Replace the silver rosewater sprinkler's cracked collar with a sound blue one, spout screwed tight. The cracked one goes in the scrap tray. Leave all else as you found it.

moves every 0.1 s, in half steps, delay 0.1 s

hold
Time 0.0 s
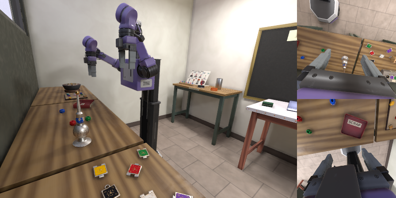C515 R400527493500600500444500583094e374482572 L475507412500600500556500417094e472448496

Le510496500
Le527488500
Le539482499
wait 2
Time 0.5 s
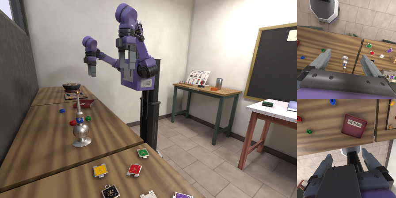C515 R400527493500600500444500583094e374482572 L475507412500600500556500417094e476445495

hold
hold
B500500501
B499500505
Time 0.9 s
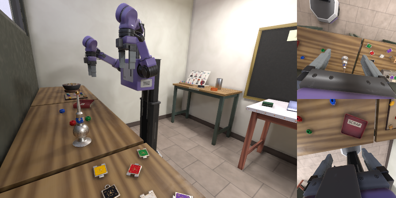C515 R400527493500600500444500583094e374482572 L475507412500600500556500417094e477445495

B497500513
B494500523
L504500501 B492500532
R504498499 B490500541
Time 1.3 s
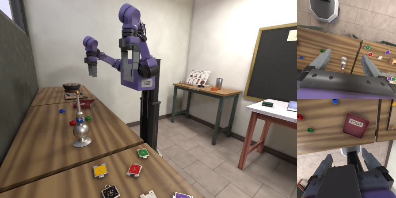C515 R404527490500600500441500580094e375482567 L482507412500600500559500420094e482445496

B488499548
L504500501 B486499556
B484499562
B482499568
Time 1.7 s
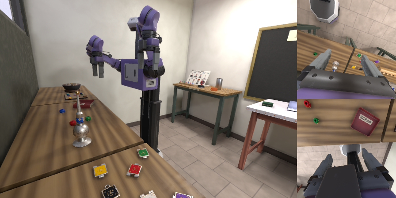C515 R418527482500600500430500571094e380482554 L507507417500600500570500429094e496445500

B481499573
R504500501 B480499578
R502500500 L502498500 B479498582
B478498586
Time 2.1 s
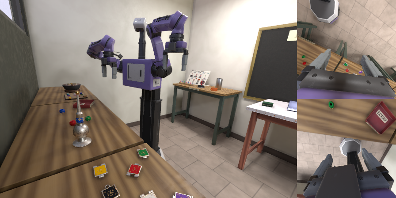C515 R442527476500600500417500555094e389482537 L542507430500600500583500445094e514445510

B478498588
B478498588
B478498588
B478498588
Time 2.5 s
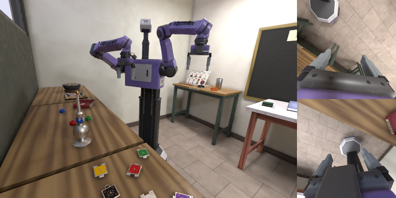C515 R470527474500600500405500533094e404482520 L579507454500600500594500467094e532445525

B478498587
B478498585
B479498581
B480498576
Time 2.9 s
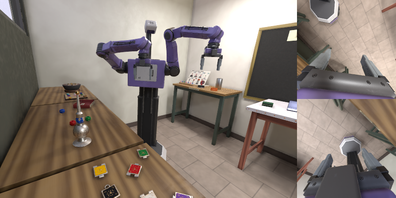C515 R498527479500600500400500509094e422482508 L608507487500600500600500491094e546445543

B482498571
B483499566
B485499560
R498500500 B487499553
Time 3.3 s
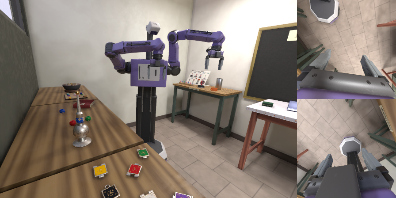C515 R519527489500600500401500489094e438482502 L626507518500600500599500511094e553445560

L498500500 B489499546
L497500497 B491499538
B492499529
R497500497 B495499521
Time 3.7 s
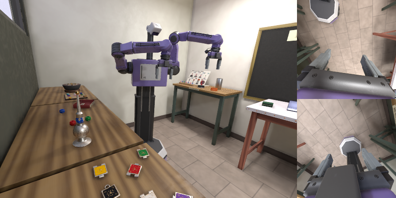C515 R531527496500600500403500477094e448482500 L633507538500600500597500523094e555445570

B497499512
L499500496 B501499504
L499500496 B508499499
B518499496
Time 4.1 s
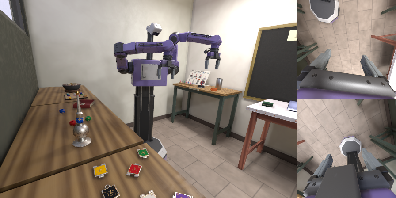C515 R533527498500600500403500474094e449482499 L634507543500600500597500526094e556445571

R499502496 B529499495
B539499495
L502502492 B548499494
B556499491
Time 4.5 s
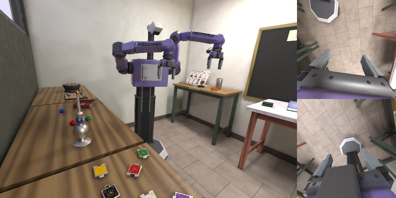C515 R533527485500600500403500477094e450482486 L635507527500600500597500523094e558445555

B562499488
B567499487
B571499486
B573500485
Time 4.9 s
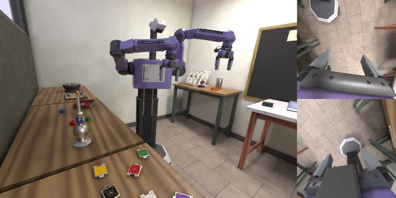C515 R534527459500600500402500481094e451482463 L638507496500600500598500519094e562445526

B574500485
B573500484
B570499482
B565499483
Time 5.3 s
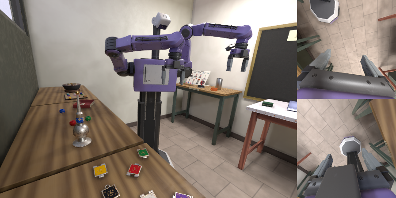C515 R535527428500600500401500486094e452482436 L640507460500600500599500514094e566445495

B560500485
B553500488
B545500488
B535500489
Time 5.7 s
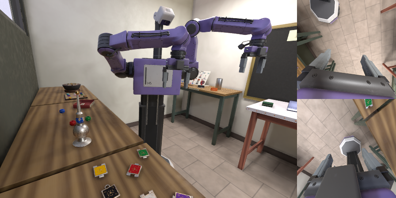C515 R533528403500600500401500490094e451482417 L640507431500600500599500510094e567445471

B526500494
B515500496
hold
hold
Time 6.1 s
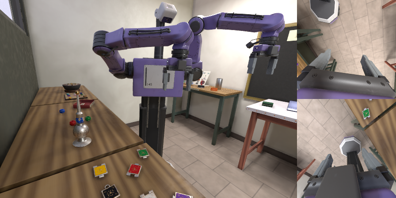C515 R532528393500600501400500491094e451482410 L640507420500600500600500509094e567445463

hold
hold
hold
hold
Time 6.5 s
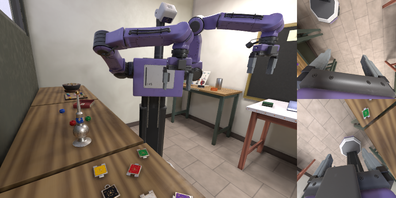C515 R532527394500600500400500491094e450482410 L640507421500600500600500509094e567445463

hold
hold
hold
B500500495
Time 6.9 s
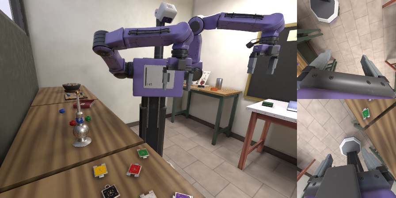C515 R532527394500600500400500491094e450482410 L640507420500600500600500509094e567445463

B500500483
B500500467
R496500499 L497498497 B500500452
L495498497 B500500440
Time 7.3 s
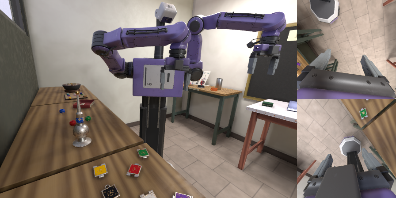C515 R526527393500600500400500497094e444482416 L635507413500600500600500503094e564445459

B500500431
L496500499 B500500424
R498500501 L498500500 B500500421
B500500421
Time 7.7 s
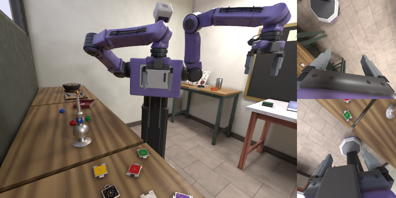C515 R505527393500600500401500517094e428482432 L615507391500600500599500483094e555445449

B500500424
B500500430
B500500439
B500500451
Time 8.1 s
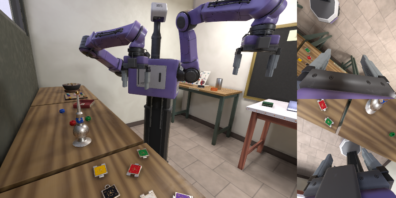C515 R483527398500600500407500537094e416482451 L590507372500600500593500463094e544445443

L504500501 B500500465
R504500499 B500500480
L506500501
hold
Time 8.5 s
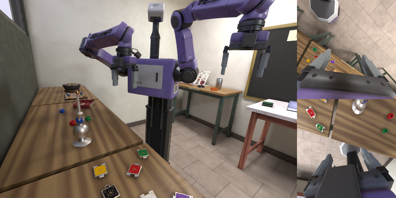C515 R474527401500600500411500545094e413482458 L579507366500600500589500455094e540445441

hold
L501500502
R500498500
hold
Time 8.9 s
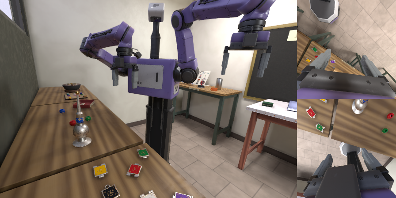C515 R475527401500600500411500545094e413482458 L580507367500600500589500455094e541445441

hold
hold
R497500497500518500500 L494504501500498502500
R489498493500538500500 L484508500501494504500
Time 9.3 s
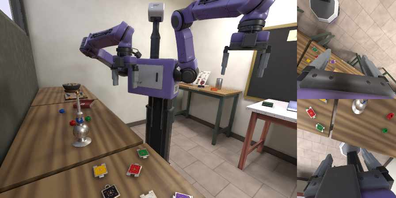C515 R475527401500600500411500546094e414482458 L580507367500600500589500455094e541445441

R482498490500572500500 L465516502502486509500
R475496486500596500500 L446524502503478515500
R471496483500614500500 L427534504506470520500
R469496483500620500500 L410540506507464524500
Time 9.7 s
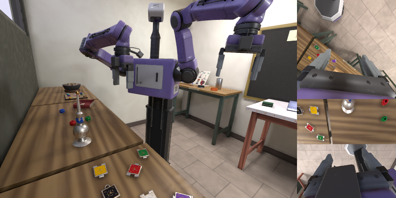C515 R471527399500600500442500581094e413483458 L572511367493600501593507465094e539445441

R469496483500622500500 L402544506510460527500e481506502
R469496483500622500500 L396546507512458529500
R469496483500622500500 L396548507514458530500
R471496483500622500500e493516496 L394548504514460528500
